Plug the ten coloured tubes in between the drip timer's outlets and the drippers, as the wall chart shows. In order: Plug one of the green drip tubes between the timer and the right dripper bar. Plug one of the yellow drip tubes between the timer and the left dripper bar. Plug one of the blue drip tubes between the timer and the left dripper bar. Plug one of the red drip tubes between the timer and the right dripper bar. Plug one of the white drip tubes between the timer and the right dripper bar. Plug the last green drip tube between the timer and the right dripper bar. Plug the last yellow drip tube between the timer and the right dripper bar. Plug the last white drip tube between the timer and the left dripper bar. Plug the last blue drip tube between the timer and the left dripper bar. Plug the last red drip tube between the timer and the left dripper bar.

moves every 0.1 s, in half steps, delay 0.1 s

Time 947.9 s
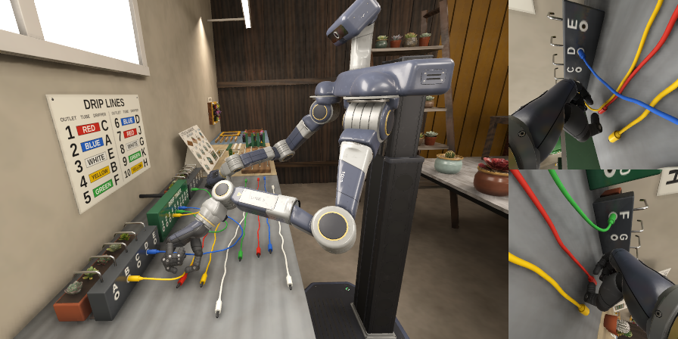C517 R447613537500576565400500500009t518530607i518564608m506543574r490540566l479539560e536569552 L447607377497575434600500496009t517470607i518435608m507457574r490460566l479461560e541573368

hold
hold
hold
L502502500500506500500
L502508500500512500500
L504512500500518500500
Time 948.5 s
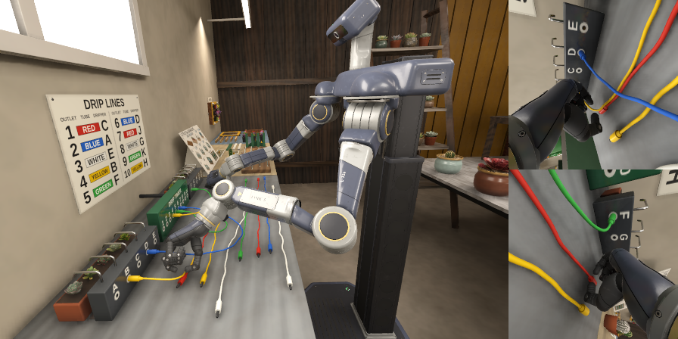C517 R447613537500576565400500500009t518530607i518564608m506543574r490540566l479539560e536569552 L447607377495575434600500493009t517470607i518435608m507457574r490460566l479461560e542573367

L504512500500520502500
L502516500500518502500
L502518500500514500500
L498516500
L494510500
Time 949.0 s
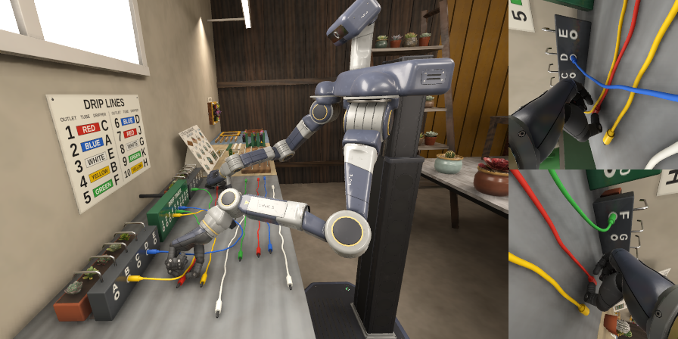C517 R447613537500576565400500500009t518530607i518564608m506543574r490540566l479539560e536569552 L447612377485575436597500478009t517470607i518435608m507457574r490460566l479461560e548574365

R502502502500492500500 L494504502
R504504502500486500500 L496500502
R506506502500486500500 L500504500
R506508502500488500500t500499500 L506508500e500498496
R504508502 L506508500
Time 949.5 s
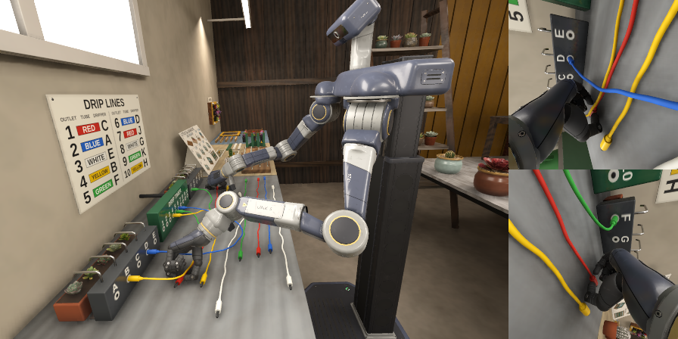C517 R447613538494575565400500491008t518531606i518564608m506543574r490540566l479539560e538570554 L446613377485575436597501478008t517470606i517435608m507457574r490460566l479461560e547575366

hold
Rt500498501 Lt501501500
Li500502500
Rt500502501i500496500 Lt501498500i501504500
Rt500504501 Lt501496501i501505501
Ri500495501
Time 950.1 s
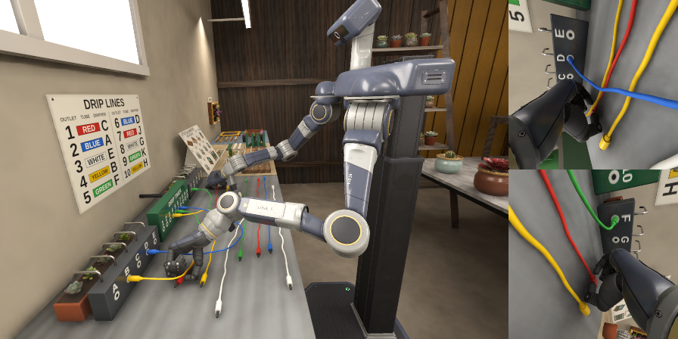C517 R447613538492576565401499489008t517531606i518564607m506543574r490540566l479539560e539570554 L446613377484575436597501478009t517470606i518435607m507457574r490460566l479461560e547574365

Ri501495500 L504508500i500505500
Rt501502500 Lt500498500i500505500
Ri501495500 Li500505500
Rt501497500i500499500 Lt500503500i500501500
Rt501502498i500496498m500500499r500500499l500500499 Lt501498498i501505498m500500499r500500499l500500499
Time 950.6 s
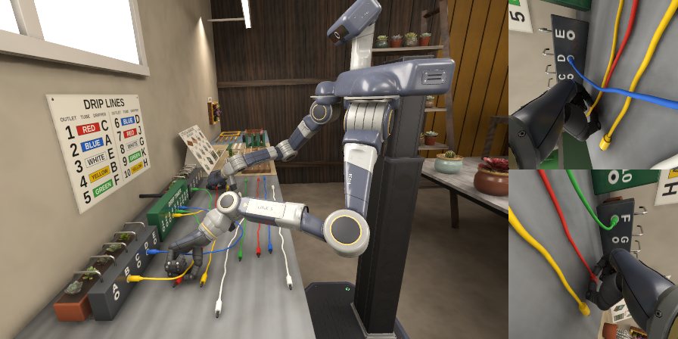C517 R447613538492576565401499489002t517535606i518560608m506543574r490540566l479539560e539570555 L446613377484575436597501478002t517466606i518440608m507457574r490460566l479461560e547574365

Rt501507496i501493496m500500497r500500497l500500497 Lt502493496i502509496m500500497r500500497l501500497
R504508500t502511495i502490495 Lt501489495i502512494
Rt502509496m500500497r500500497l501500497 Lm500500497r500500497l501499497
Rt502510496i502490496m500500497r500500497l501501497 Lm500500497r500500497l501500497
Rm500500497r500500497 Lt501490495m500500497r500500497l500500498
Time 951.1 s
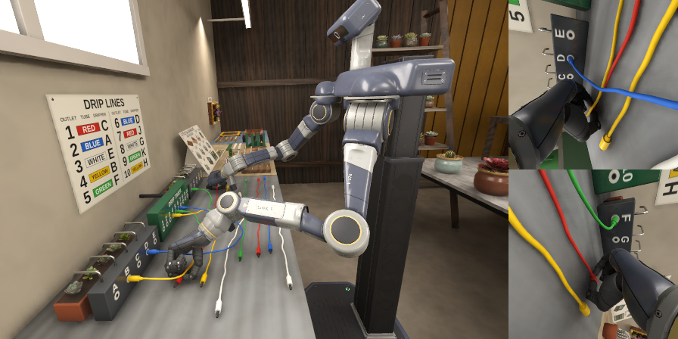C517 R447614538492576565401499489001t517535605i518559606m506543571r490540563l479539557e539570555 L446613377484575436597501478001t517465605i518441607m507457571r490460563l479461556e547574365

R504506500m500500497r500500497l500500498 Lm500500497r500500497l500500498
R504506500t501510495i501489495m500500497r500500497l500500498 L504506500m500500497r500499497l500500498
R504500500 L504500502
R504492498i502489495m500500497r500501498l500501498 L504494502m500500497r500499498l500499498
R502484498 L504484502
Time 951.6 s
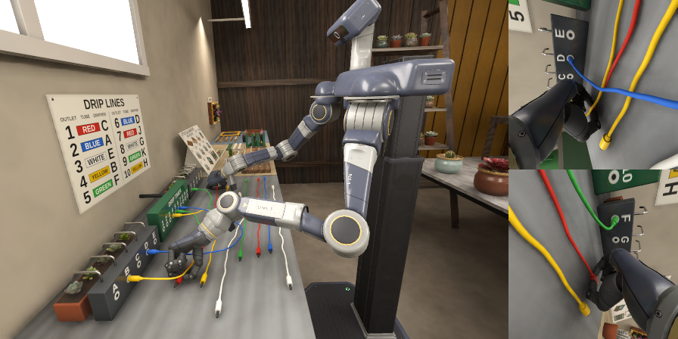C517 R447613538493576565401500489001t517535606i518559607m507544566r490540559l479540553e539570555 L446613377485575436598501478001t518465606i518441607m507457566r490459558l479461553e547574365

R502474498t501507496i502492496m500501498r500501498 L502474502t501493497i502509496m500499498r500499498
R504472498t501504498i501495497m500501498l500501499 L502472502t500496498i501506497l500499499
R502474498r499501499 L502474504m500499499r499499499
R502486500m500501499 L502484502i501506497m500499499r499499499l500499499
Rt500504498i501495498r499502499 Ll500499500
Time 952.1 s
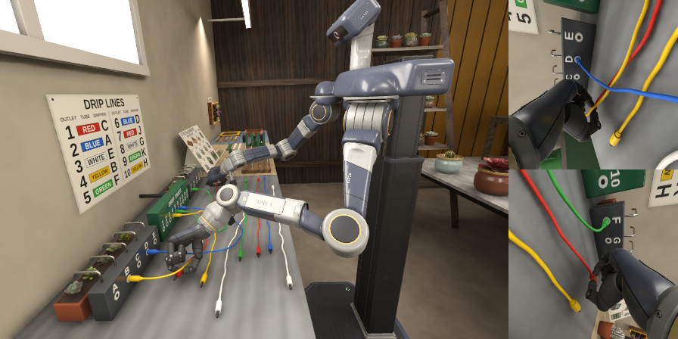C517 R447608537493576565401500489002t518535606i518559607m507545563r490542556l478541551e538569555 L446608378485575436597500478002t518465606i518442608m507456563r490458556l478459551e546573364

hold
R502498500
Rt500505497i501494497 L502496504500502500500t500494498i501507497
R500490502502494498500t500508496i501492496m500500501 L500482520500506500500t501491496i502510495m500500501
R498480506502488494500t501509495i502491495e496482516 L497466538498512498500t501490496
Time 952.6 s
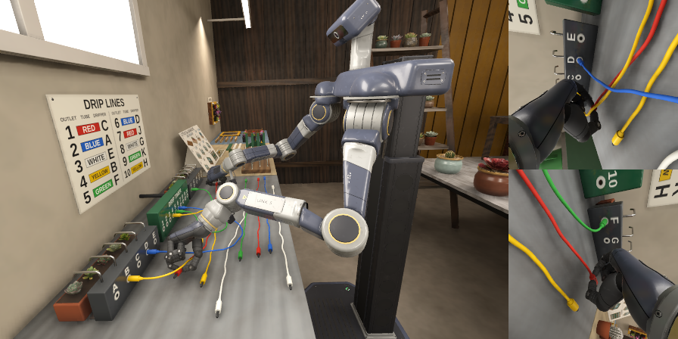C517 R447607537493576565401500489002t518535606i519558608m507545562r490543556l478542551e538569555 L446607378485575436597500477002t517466606i518442608m507455562r490458556l478458551e546573364

R498474510504478492500t501510495e501476526 L491458558496520496500t501490495i502510494r500499500
R496474514506470490500e505474532 L489456572494526496500
R496476518506468488500t501510496m500500499 L492462576494530496500
R498476520506468488500 L492472578494532496500e464476505
R498480518506466488500 L494480576494532496500e464476507
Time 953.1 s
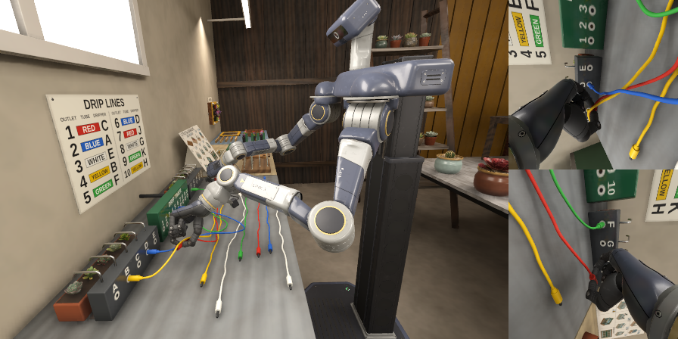C517 R445601540485573566406509469002t517535606i520558608m506545563r490543556l478542551e539563562 L443597394474573437591496458002t517465606i518442608m507455563r490457556l478458551e538568364

R496482520508466490500t501510495i501489494 L496486576494532496500e466480509
R496484522508466492500 L500490574494532496500e468482511
R498486522506464492500t501512493i501487492 L500492574494534496500
R500488522506464494500t502515492i501485491 L499492574494534496500
R498488524504464496500t502517490i501484489 L501494574494534494500t501488494i502511493m500500499
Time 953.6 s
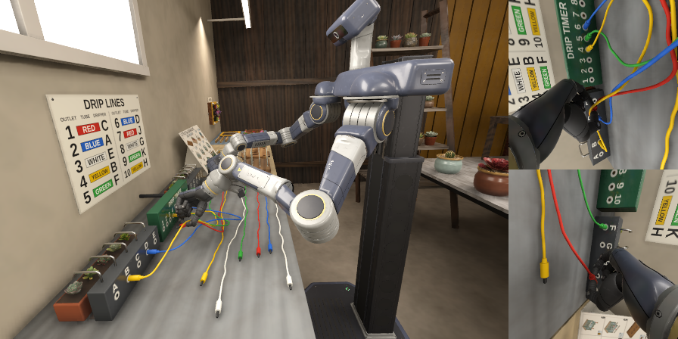C517 R444597545470571564422521441002t517535606i520558608m507545562r490543556l478542551e543554571 L441593415458571443573489433002t517466606i518442608m507455563r490457556l478458551e529562366

R496490524504464496500t502516491 L501494574494534496500t501489495i502511494
R496492524502464498500 L501496574494534496500t501488494
R496492524500464500500t503518489i503482487 L502498574494534496500t501489494e464474521
R494494524500464500500t503520487i503480485 L502498576494534496500t502487493i503512493
R490502520498462500500e502476510 L502496576494532494500t502485492i503514491
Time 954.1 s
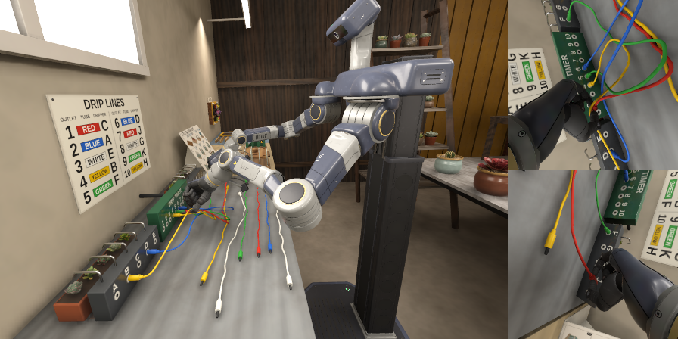C517 R442594551452570553447525419002t517535606i519558608m507545562r490543556l478542551e549546578 L440593436444569454548481414002t517466607i518442609m507455562r490457556l478458551e521557371

R488508518496462500500t503519488i504482487 L502496578494532494500t502482490i502516489
R486514512496464500500t503521487i505480486 L502498582494534496500t502480488i499517488
R486520502494464500500t502519488i504482487 L502500588494534496500t503478486i503519486
R484524498492462500500t501515491i503485490l500501499 L500504596494534496500t503476484i504519486
R482524500492464500500t501510494i502489493m500500499r500501499 L496510594494532496500i504519486
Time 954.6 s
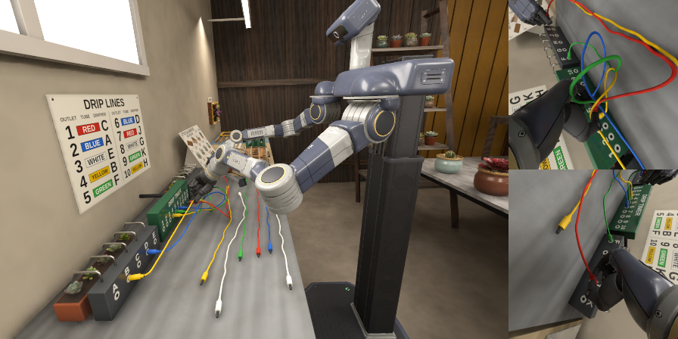C517 R437598554438571532477522405002t518535607i518558608m507545562r490543556l478542551e548546577 L439593457436570468518473405002t518467608i519444608m507455562r490457556l478458551e511551381

R482524500494474500500t501509495i502490494 L479532566496524496500e475488559
R482522498496482500500 L463550539498516498500e485498552
R484516496t500510495m500500501l500499501 L462548515e493506542
R490512496 L470536503e499506528
L486518498
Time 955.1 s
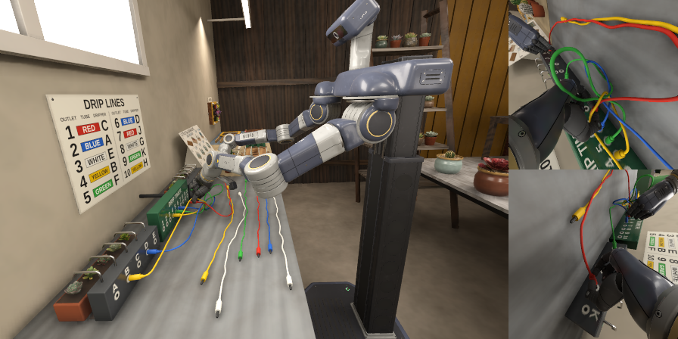C517 R432604554433573514498517401002t518535607i519558608m507545562r490544555l478542550e540551571 L431602473432570478499469405002t518467608i519444608m507455562r490457556l478458551e506549396

R502500500 L498504498
Rr500499501l501500500
hold
hold
hold
hold
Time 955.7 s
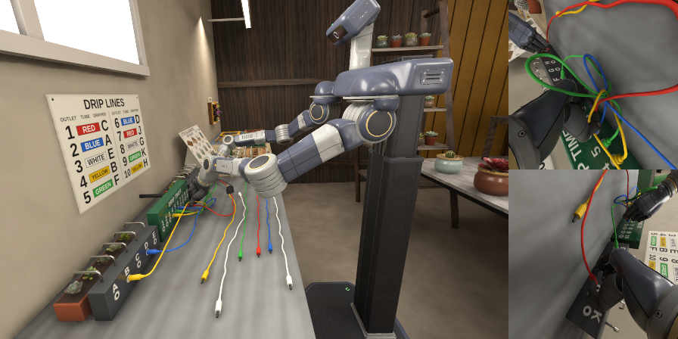C517 R431605554433573514498517402002t518535607i519558608m507545563r490543556l478542551e539551570 L429605473432570479499470405002t518467608i519444608m507455562r490457556l478458551e506549397

R502496496
hold
hold
hold
R494498498500500496500
R486498496500502492500
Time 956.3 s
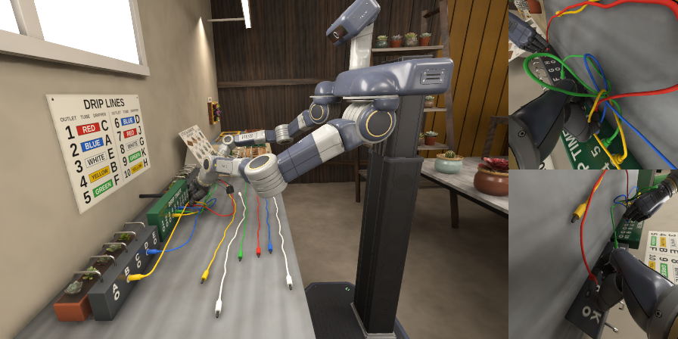C517 R431605554433573514498517402002t518535607i519558608m507545563r490543556l478542551e539551570 L429605473432570478499470405002t518467608i519444608m507455562r490457556l478458551e506549397

R486496496
R488496498
R492496498
R494496498
R492498498
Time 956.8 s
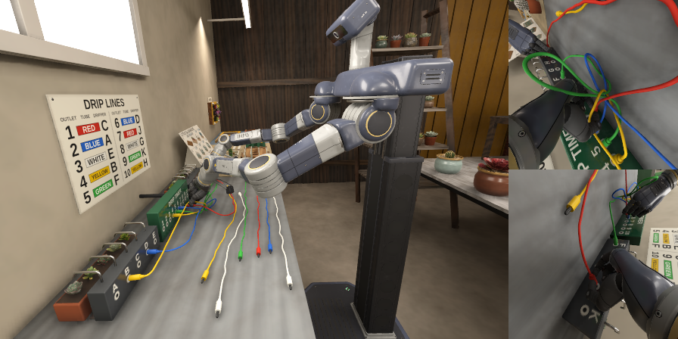C517 R427605554436575515498517402002t518535607i519558608m507545563r490543556l478542551e533549568 L429605473432570478499470405002t518467608i519444608m507455562r490457556l478458551e506549397

R488498498
R486496498i502489493
R486496498t501513493i502487492
Rt501515492i502486491
Rt501517491i501484490
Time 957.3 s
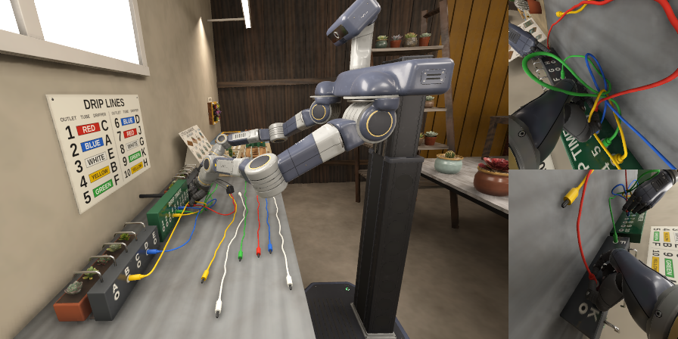C517 R425605554436575514498517401002t518535606i519558607m507545563r490543556l478542551e530548565 L429605473432570478499470405002t518467608i519444608m507455562r490457556l478458551e506549397

R496496498t501519489i504483489
Rt501521487i504481487
Rt501517491i503485491
R500498498t500506497i501494497
R502498498t500499500i500501500
Rt500498500i500502500
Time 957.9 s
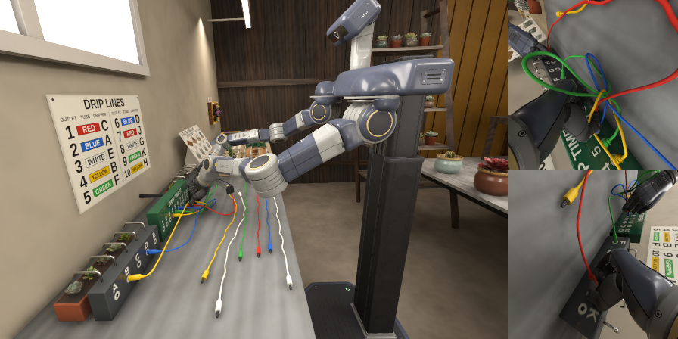C517 R425605554436575515498517402002t519534607i518558607m507545563r490543556l478542551e530548565 L429605473432570478499470405002t518467608i519444608m507455562r490457556l478458551e506549397

R504498498t500496500i500504500
R508498498t500495502i500504500e502494504
R512498498500500502500t500497500
R520498500500498504500t499499499i499502500m500499504r500499504l500499503
R526502497500496506500t499501499m500498507
